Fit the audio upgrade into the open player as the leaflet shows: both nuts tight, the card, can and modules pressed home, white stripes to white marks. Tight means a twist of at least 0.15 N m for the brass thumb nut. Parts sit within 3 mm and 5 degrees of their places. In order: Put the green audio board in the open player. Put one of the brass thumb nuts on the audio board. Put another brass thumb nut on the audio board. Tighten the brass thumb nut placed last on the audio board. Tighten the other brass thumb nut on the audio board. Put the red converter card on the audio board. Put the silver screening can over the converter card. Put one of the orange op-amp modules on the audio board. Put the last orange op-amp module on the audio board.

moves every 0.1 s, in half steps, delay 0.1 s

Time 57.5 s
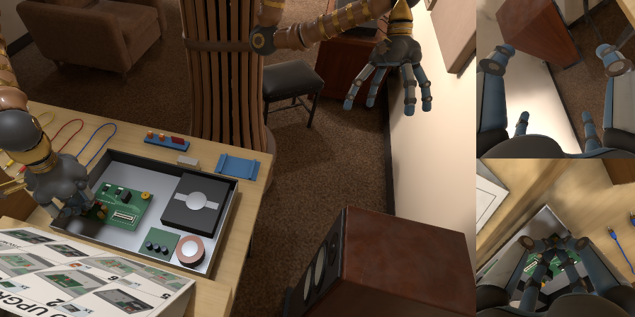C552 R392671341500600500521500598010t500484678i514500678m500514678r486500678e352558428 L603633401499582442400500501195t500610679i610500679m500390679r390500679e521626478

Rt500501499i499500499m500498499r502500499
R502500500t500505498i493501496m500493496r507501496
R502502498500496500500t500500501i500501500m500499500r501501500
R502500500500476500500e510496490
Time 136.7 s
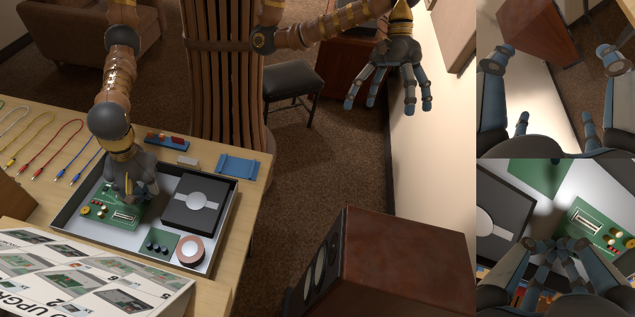C552 R432675353500600500422500563009t500486678i515500680m502515679r486507679e410617454 L603633401499582442400500501195t500610679i610500679m500390679r390500679e521626478

Rr500490500
R500498502500500500500m497499500r500489500
Ri498501499r500489500
Rt500501500r500494500
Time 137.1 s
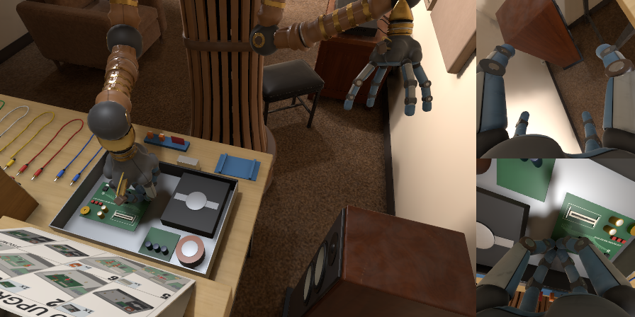C552 R432675353500600501425500566011t500485679i515500679m499515679r486497679e410617454 L603633401499582442400500501195t500610679i610500679m500390679r390500679e521626478

Ri499500500m500499500r500499500
Ri501500500m501499499r500502499
Rr500504499
R500504502r500504500
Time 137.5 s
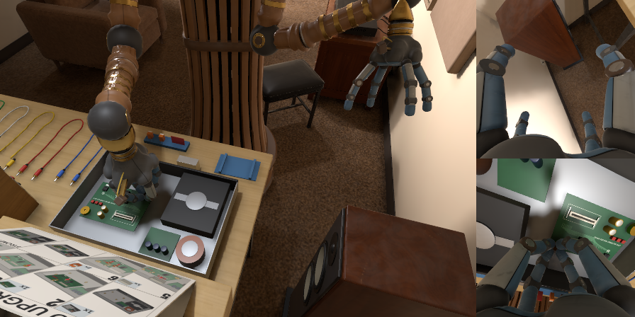C552 R432675353500600500425500566010t500485679i514500679m500514679r485497679e410617454 L603633401499582442400500501195t500610679i610500679m500390679r390500679e521626478

R500510502
R500512502498520500500
R500512502498550500500i500500501
R500512502500556500500t500500499r500502500
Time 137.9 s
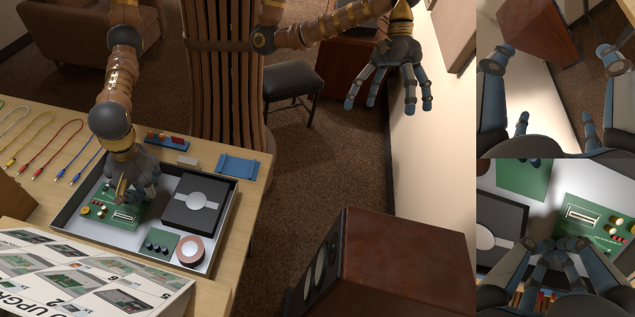C552 R432675353500600500433500574010t500486679i515499678m501515678r486500678e411618455 L603633401499582442400500501195t500610679i610500679m500390679r390500679e521626478

R500512502500540500500m498499500
R499512504500526500500i500502500
R499512504500522500500i500503500m496498500r501498500
R499512504500520500500i501504501r501497501
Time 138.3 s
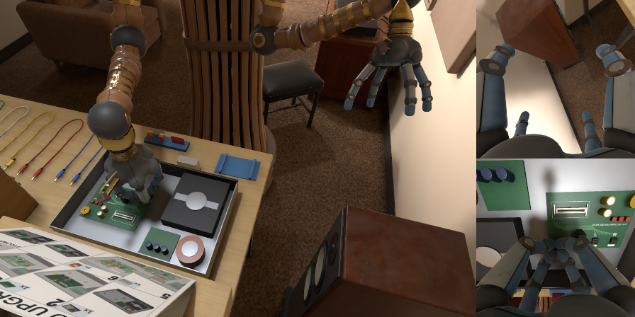C552 R432675353500600500456500590010t500485678i513497678m503515679r485503678e413618455 L603633401499582442400500501195t500610679i610500679m500390679r390500679e521626478

R500512502500520500500i501504501m494499500
R500510500500520500500r501496501e516502501
R500510500500522500500m494499500r500495500e540506504
R500512502498520500500i501503500m495499500r500493500e556506508
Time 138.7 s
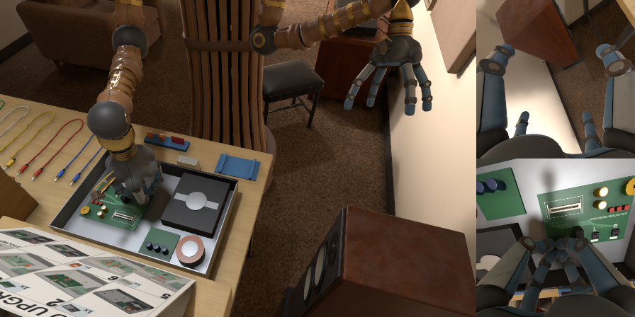C552 R432675353500600500470500595009t500485678i514500679m501514679r486504679e417619455 L603633401499582442400500501195t500610679i610500679m500390679r390500679e521626478

R500510502498520502500e560504508
R500510502500520502500i501501500r500492500e560500504
R500510500500520502500i500499500m495500500r501491500e559498502
R500510500500518502500e559496502
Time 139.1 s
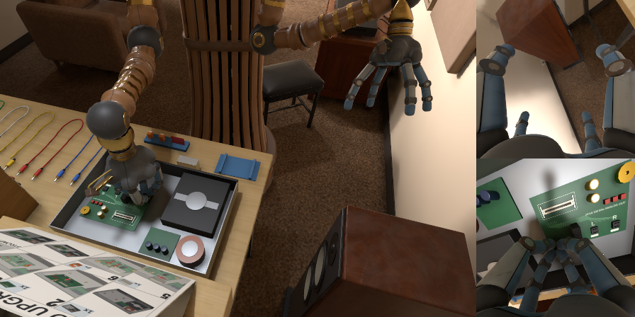C552 R431675353501600500484500599008t500485678i515502679m501513679r486503679e429619456 L603633401499582442400500501195t500610679i610500679m500390679r390500679e521626478

R500510500498518502500i499498500m494501501r501490501e561494501
R500510500498520502500e562492499
R500510500500520502500t500500501r500489501e558488498
R500512500500512502500r500488500e537492498
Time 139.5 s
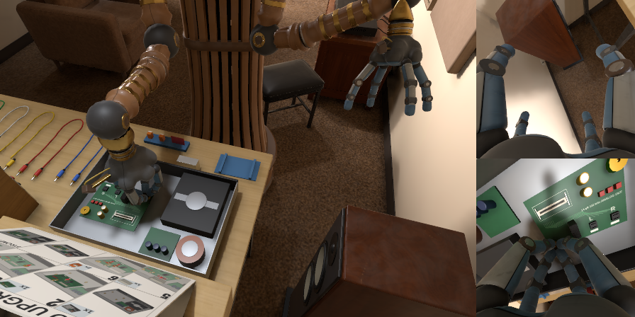C552 R432675353501600500498500600008t500485678i515500680m500513679r487503679e442617456 L603633401499582442400500501195t500610679i610500679m500390679r390500679e521626478

Rm495501500r499489500e514496501
R498512500500502502500i498500499r499489500
Ri497500499r499491500
R498510502m497502501
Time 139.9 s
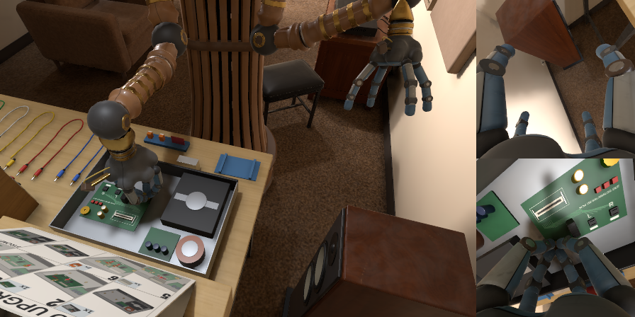C552 R432675353501600500501500600008t500486679i516500680m499514679r486500679e444616456 L603633401499582442400500501195t500610679i610500679m500390679r390500679e521626478

R498500502i497500498e510498500
R498488502500496500500t500498500i499500498m499504501r497492500e519494496
R500486502500462500500t500493499i506500498m502508500r492498500e507496497
R500490502498420502500t500494499i508500500m504506500r493502500
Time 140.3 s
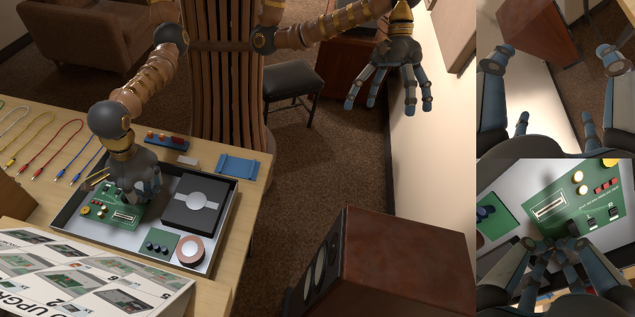C552 R432674353501600500496500600013t500483680i514500678m496516679r484492679e446616456 L603633401499582443400500501195t500610679i610500679m500390679r390500679e521626478

R497496504498402502500r495507500
R497498504500400500500m502502500r498507500
R498498502500400500500i501500501
R500500502500400500500
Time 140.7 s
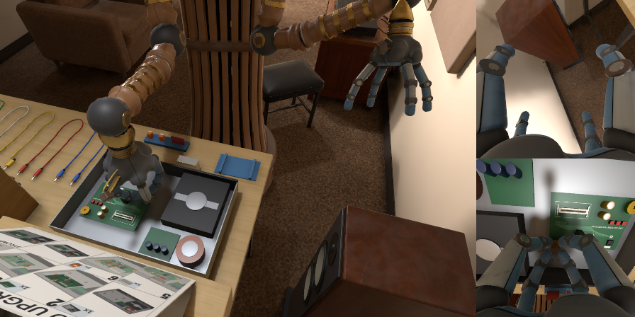C552 R432673353500600500430500572024t500478679i521500678m500521679r478499679e441618456 L603633401499582442400500501195t500610679i610500679m500390679r390500679e521626478

R500500502500402500500
R500498502500402498500
R498498502500402498500
R498500502500402500500
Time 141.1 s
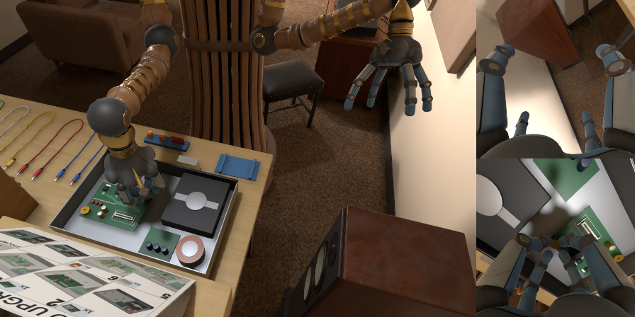C552 R432673353500600500400500504024t500478679i522500679m500522679r478500679e436618456 L603633401499582442400500501195t500610679i610500679m500390679r390500679e521626478

R500500502500400500500
R500500502500400500500
R498498502500402500500
R500498502500402500500
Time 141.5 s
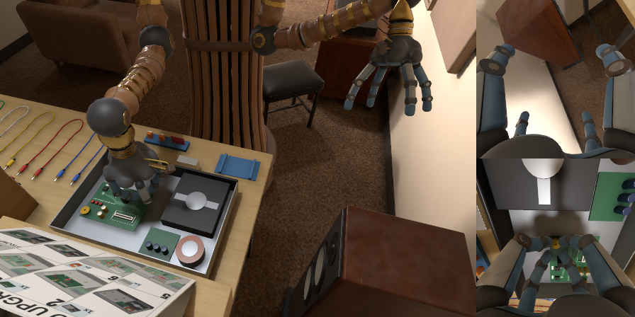C552 R432673353500600500425500434024t500478679i522500679m500522679r478500679e432619456 L603633401499582442400500501195t500610679i610500679m500390679r390500679e521626478

R500498502500402500500
R500500502500400500500
R498498502500400500500
R498498502500402500500
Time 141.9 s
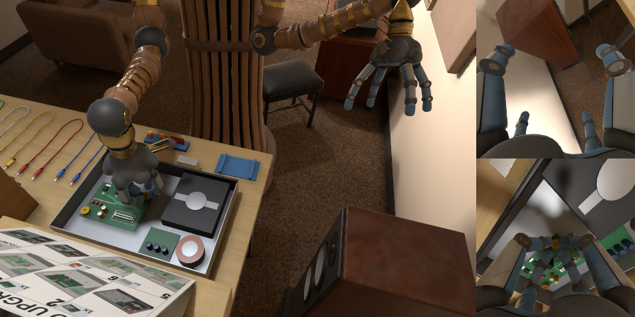C552 R432673353500600500491500400024t500478679i522500679m500522679r478500679e428619457 L603633401499582442400500501195t500610679i610500679m500390679r390500679e521626478

R500498502500402500500
R500502502500414500500
R500510502500452500500
R500516502500486500500
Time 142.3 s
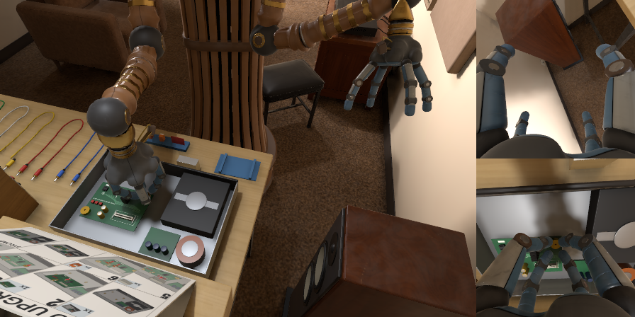C552 R432674353500600500554500416024t500478679i522500679m500522679r478500679e425619456 L603633401499582442400500501195t500610679i610500679m500390679r390500679e521626478

R500514502
R499510504
hold
R500502502
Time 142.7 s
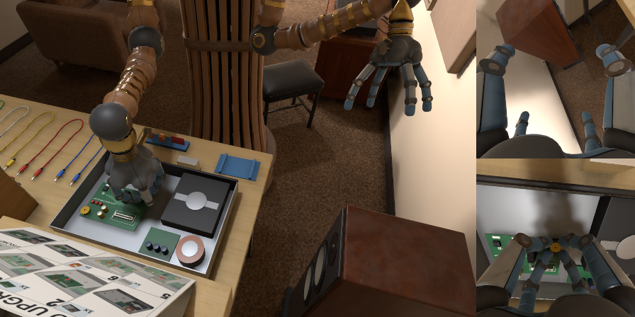C552 R432677353500600500556500417024t500478679i522500679m500522679r478500679e425620457 L603633401499582442400500501195t500610679i610500679m500390679r390500679e521626478

hold
hold
Rt500501500i499500500m500498500r501500500
Rt500505500i495500500m500495500r505500500
Rm500494500
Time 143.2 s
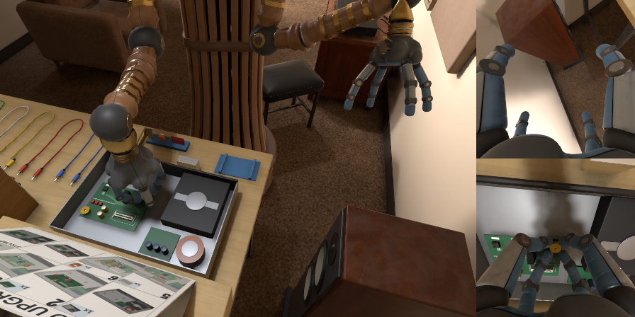C552 R432677353500600500556500417023t500479679i521500679m500521680r479500679e425620457 L603633401499582442400500501195t500610679i610500679m500390679r390500679e521626478

Rt500502499i496500498m500496498r503500498
Rt500513492i480500488m500480487r519500488
Rt500523484i467500476m500466475r533500476
Rt500528481i461501470m500460469r539500470
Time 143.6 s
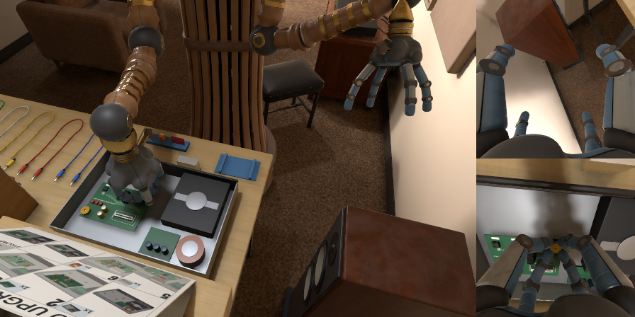C552 R432677353500600500556500417018t500481678i519499678m500519678r481500678e425620457 L603633401499582442400500501195t500610679i610500679m500390679r390500679e521626478

R498502502r538500471
R498508502t500526482r537499472
R497514504t500518487i467503475m499468476r532499476
Ri466503474m499467475r533499475
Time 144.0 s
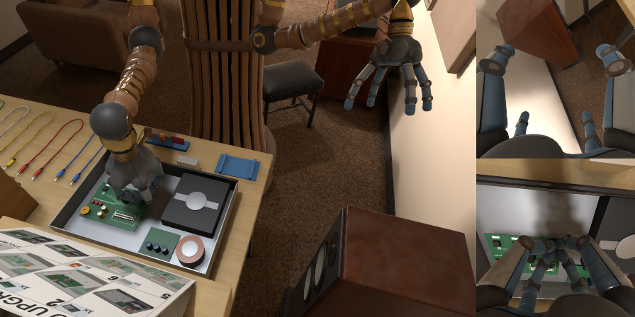C552 R432676353500600499556499417006t500488675i515497676m501514675r485501676e425619457 L604633401499582442400500501195t500610679i610500679m500390679r390500679e521626478

hold
hold
R497514504500540498500
R497514504500582498500
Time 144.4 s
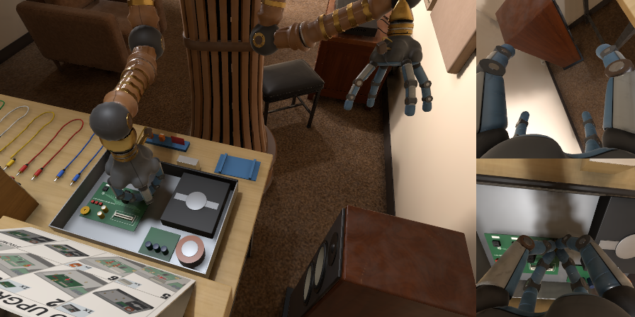C552 R432676353500600499546499411006t500488675i515497676m502514676r485501676e426619457 L603633401499582442400500501195t500610679i610500679m500390679r390500679e521626478

R499514504502596500500
R499514504502598500500
R499514504500598500500
R499514504500598500500
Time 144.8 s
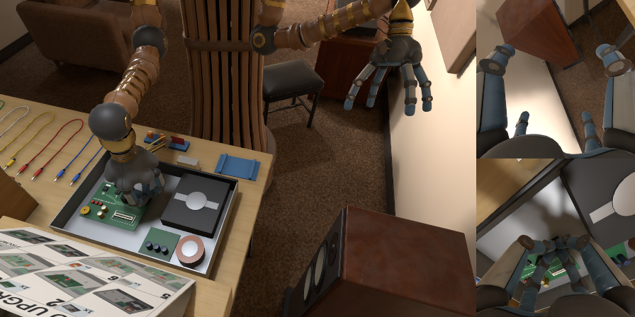C552 R432676353500600500476500403007t500487675i516496676m503513676r486502676e429619456 L603633401499582442400500501195t500610679i610500679m500390679r390500679e521626478

R499514504500600500500
R500514502500594500500
R500514502500558500500
R500514500500522500500
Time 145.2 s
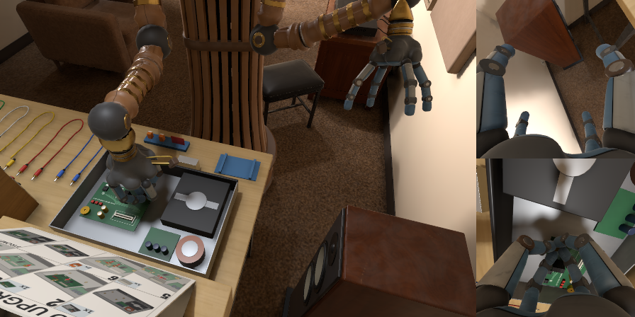C552 R431676353501600500425500434006t500488674i515492676m508513675r487506675e432619457 L603633401499582442400500501195t500610679i610500679m500390679r390500679e521626478

hold
hold
R502508500i466507474r531496476
R502502500t500512492i474507482m493476483r523496484
Rt500501500i491507495m493493496r506496496
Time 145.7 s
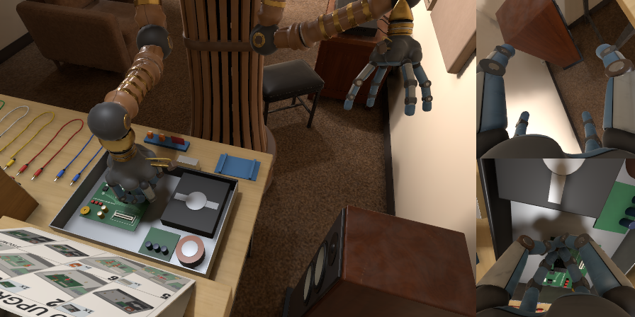C552 R431676353500600500424500435006t500488674i515492676m508513675r487506675e432619457 L603633401499582442400500501195t500610679i610500679m500390679r390500679e521626478

R502500500t500491504i505507502m493507503r493496503
R502496500t500489505i507508503m493509504r491496504
R500492502m495510504r490495504
R499492504r492495503
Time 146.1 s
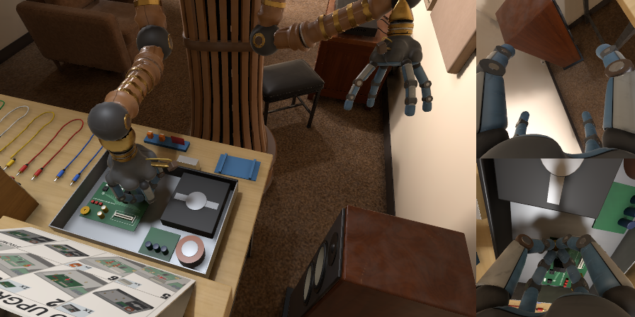C552 R432676353500600500424500435021t500479678i520499678m501519678r481503678e432619457 L603633401499582442400500501195t500610679i610500679m500390679r390500679e521626478

Rt500500501m499501500r498498500
Rt500501500r501500500
hold
hold
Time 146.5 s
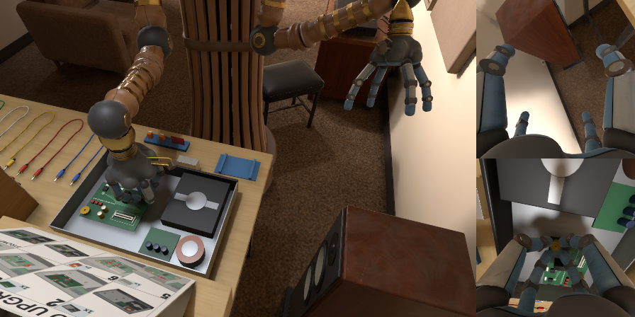C552 R432675353500600500423500436024t500478679i522500679m500522679r478500679e432619457 L603633401499582442400500501195t500610679i610500679m500390679r390500679e521626478

hold
hold
R498500502
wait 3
R500472502500494500500
R500444502500486500500
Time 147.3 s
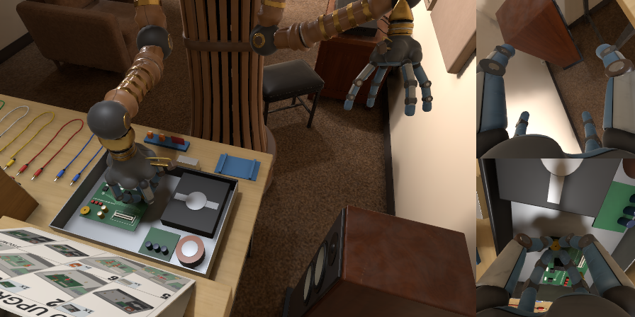C552 R431673353500600500425500434024t500478679i522500679m500522679r478500679e432619457 L603633401499582442400500501195t500610679i610500679m500390679r390500679e521626478

R500430500500474500500
R500434502500468500500
R500458502500478500500
R498486502
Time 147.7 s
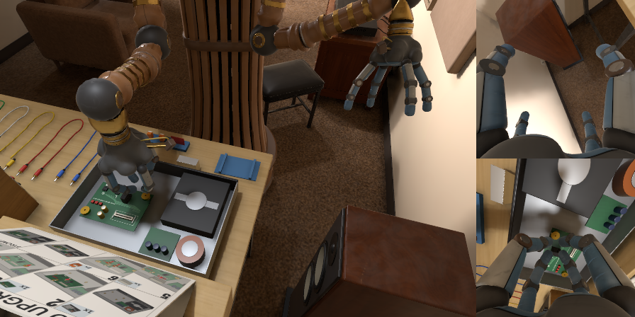C552 R432660353500600499438499422024t500478679i522500679m500522679r478500679e431618454 L603633401499582442400500501195t500610679i610500679m500390679r390500679e521626478

R498498502502498500500
hold
hold
Rt500499500
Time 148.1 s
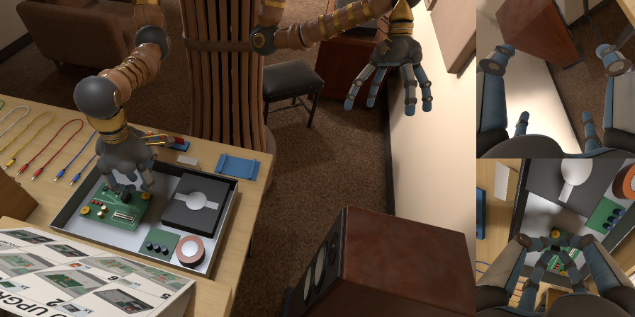C552 R431660353500600500439500421024t500478679i522500679m500522679r478500679e431618454 L603633401499582442400500501195t500610679i610500679m500390679r390500679e521626478

Rt500487504i517500506m500512504r484500506
Rt500459509i560500508m500541509r440500508
R500500502t500433505i589500497m500567505r410500497
Rt500437497i593500479m500568497r407500478
Rt500455491i560500478m500549491r440500477
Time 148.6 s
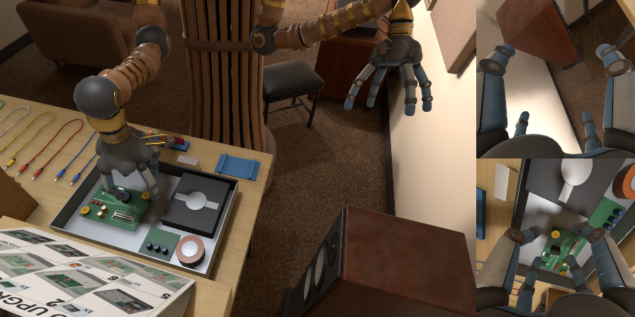C552 R431660353500600500439500421131t500422688i593500685m500573688r406500686e431618454 L603633401499582442400500501195t500610679i610500679m500390679r390500679e521626478

Rt500476493r471500484
Ri513500490r485500489
Ri509500493r490500491
Rt500500499i509500492r491500492
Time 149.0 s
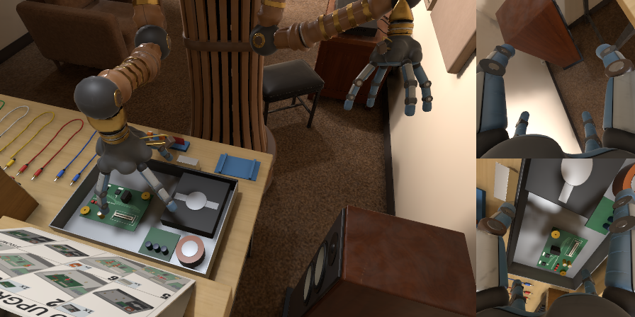C552 R432660353500600500439500421195t500389679i638500664m500609679r361500664e431618454 L603633401499582442400500501195t500610679i610500679m500390679r390500679e521626478

R499496504t500506500m500498500r494500494
R500490508t500511500m500492500
R503484517t500513500m500489500
R507484526500496502500t500510500m500489500
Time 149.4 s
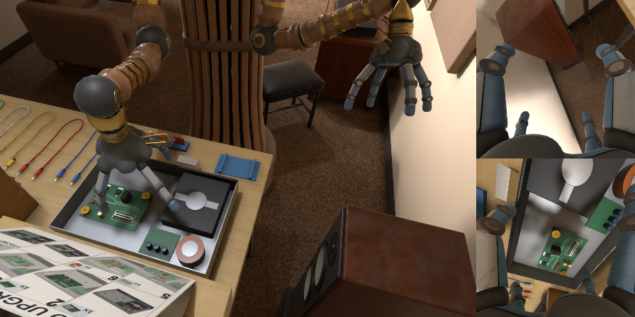C552 R432659354500600500439500421186t500398679i645500658m500603679r359500662e431618455 L603633401499582442400500501195t500610679i610500679m500390679r390500679e521626478

R507488534502494502500t500507500m500489500
R506492530502494502500t500505500m500489500
R504496521t500505500m500489500
R503498517502496500500t500506500m500489500e513502507
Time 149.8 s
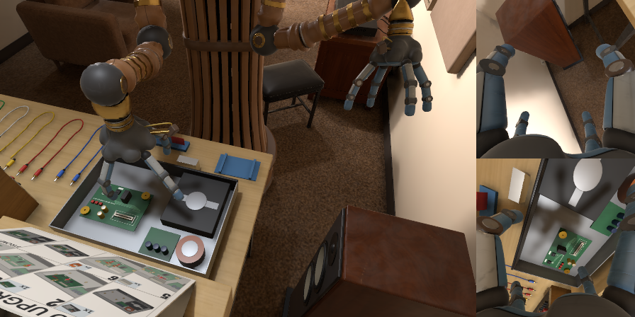C552 R433657360498600500442499419161t500408679i646500658m500589679r360500662e431620459 L603633401499582442400500501195t500610679i610500679m500390679r390500679e521626478

R503494513500496500500t500507500m500489500e534500505
R505494515500498502500t500508500m500489500e549498508
R505498524502496502500t500508500m500489500e556496514
R508500532502494502500t500508500m500489500e557498520
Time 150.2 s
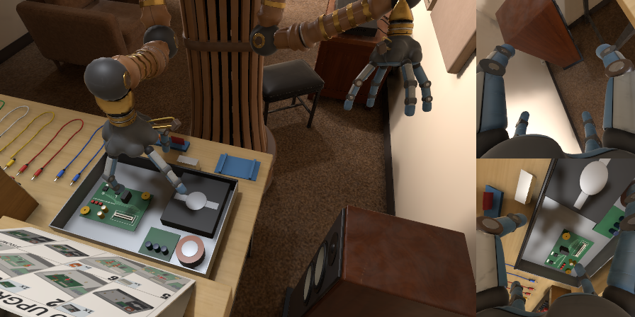C552 R434656363498600500444499417138t500417679i646500658m500575679r360500662e440620462 L603633401499582442400500501195t500610679i610500679m500390679r390500679e521626478

R509500537501494504500t500508500m500488500e554500526
R508500540503494505500t500508500m500488500e552500527
R509500545503492505500t500508500m500488500e549498531
R510500549503492505500t500510500m500487500e548498535
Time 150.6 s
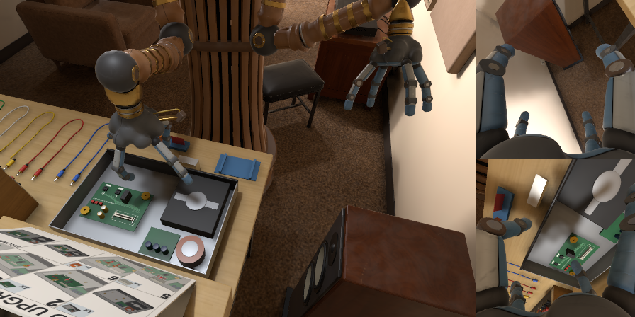C552 R436656371496600501448499415114t500428679i646500658m500561679r360500662e451621470 L603633401499582442400500501195t500610679i610500679m500390679r390500679e521626478

R511498553503490505500t500512500m500487500e545498538
R513498554503490505500t500512500m500487500e543500540
R513500554503490505500t500513500m500487500e541498539
R513500554505490505500t500513500m500486500e537498540
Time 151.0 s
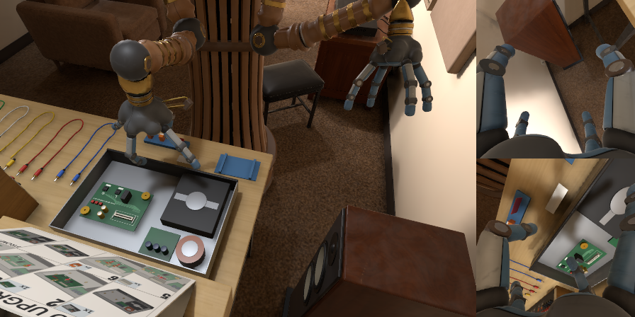C552 R439656382494600501455498411084t500442679i646500658m500545679r360500662e459622480 L603633401499582442400500501195t500610679i610500679m500390679r390500679e521626478

R513498554505490505500t500513499m500486499e533498540
R511498553503492505500t500513499m500486499e530498541
R513500554503492505500t500512500m500487500e526498542
R513502554505490505500t500511500m500488500e520498543
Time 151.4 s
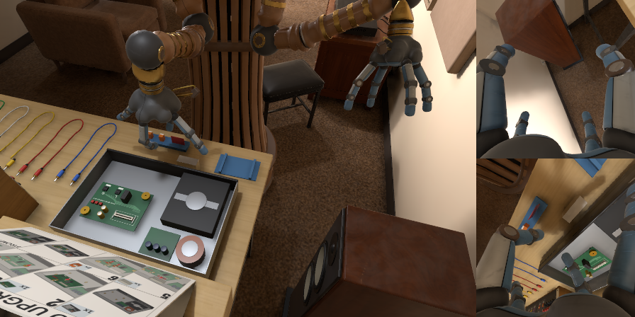C552 R441657394490600501461497408050t500460678i646500658m500529679r360500662e464622491 L603633401499582442400500501195t500610679i610500679m500390679r390500679e521626478

R513506554505490505500t500511500m500494499e513500544
R512512551505490503500t500512500m500496499e515498544
R511524545505490503500t500512500e524494542
R510532539504492503500t500503498i500500501m500493497r495500495e531488539
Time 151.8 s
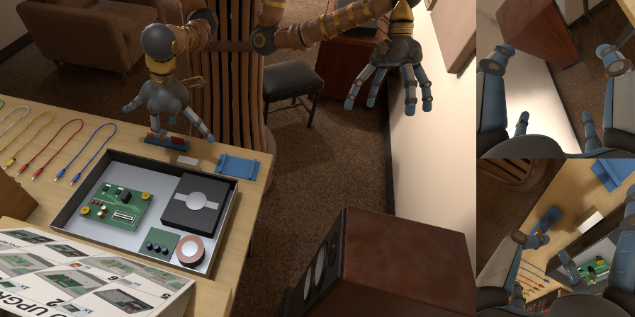C552 R444659405487599503469499405026t500474679i646500658m500520679r360500662e467622502 L603633401499582442400500501195t500610679i610500679m500390679r390500679e521626478

R506536528504494503500t500499500m500499500r494500495e537484530
R504536519t500501500m500499500e541480519
R501534513t500513495i496500504m500487492r498500498e543478511
R501532506t500522488i492500506m500473482r504500503e540478504
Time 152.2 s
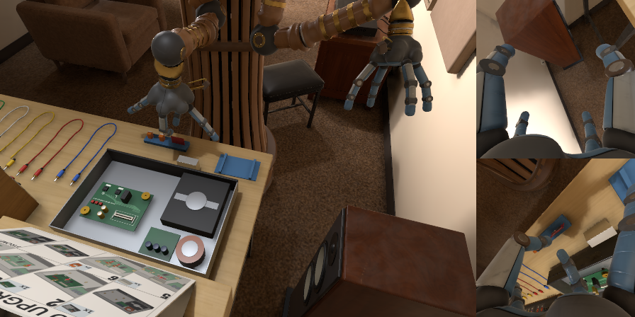C552 R445667410486599504473500404019t500478678i645500658m500517678r355500659e476618508 L604633401499582442400500501195t500610679i610500679m500390679r390500679e521626478

R499528504t500499502i501500499m500505503r498500498e533482501
R499520504t500494504i501500499m500508506r499500499e520488500
Rt500491505i505500496m500514508r496500497e510494500
Rt500497502i503500498m500507503
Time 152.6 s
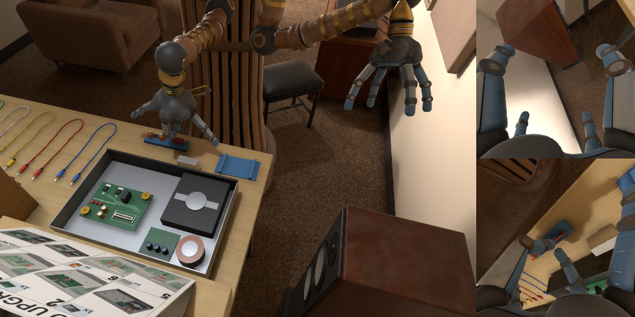C552 R446673411485599504472500404010t500483677i643500660m500513676r356500659e481615508 L603633401499582442400500501195t500610679i610500679m500390679r390500679e521626478

R498500502
hold
Rt500501500i501500499
hold
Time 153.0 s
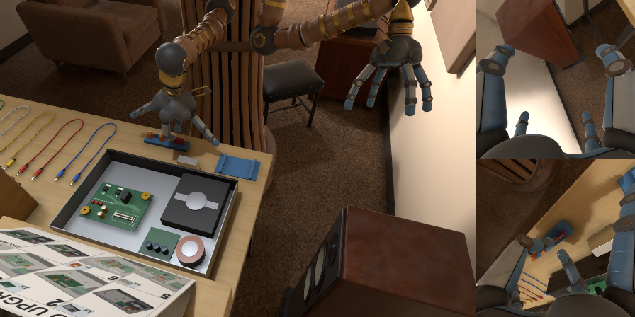C552 R445673411485599504472500404018t500481679i644500659m500519679r354500658e481615508 L603633401499582442400500501195t500610679i610500679m500390679r390500679e521626478

R502508500e513492497
R504522501e530480494
R506528501e534478493
R502526500e526482493
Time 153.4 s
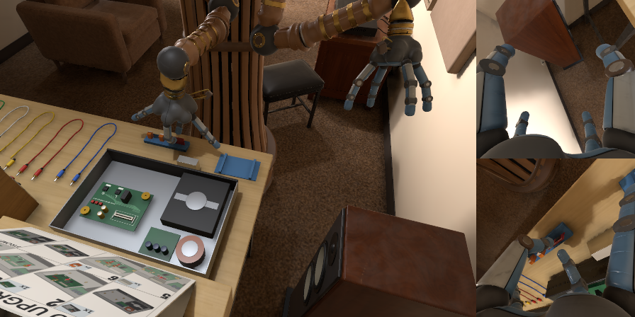C552 R446677410485599504472500404018t500482679i644500659m500519679r354500658e486612507 L603633401499582442400500501195t500610679i610500679m500390679r390500679e521626478

R500516502e513490497
hold
R498500502
R498500502
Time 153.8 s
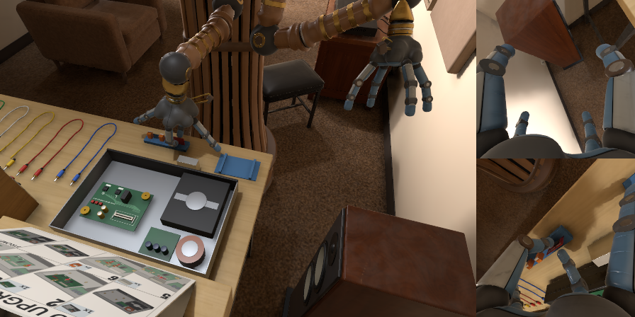C552 R447679410485599504472500404018t500482679i644500659m500519679r354500658e487611507 L603633401499582442400500501195t500610679i610500679m500390679r390500679e521626478

Rt500501500m500499500
Rt500505500m500495500
hold
Rt500505500m500495500
Rt500505500m500495500
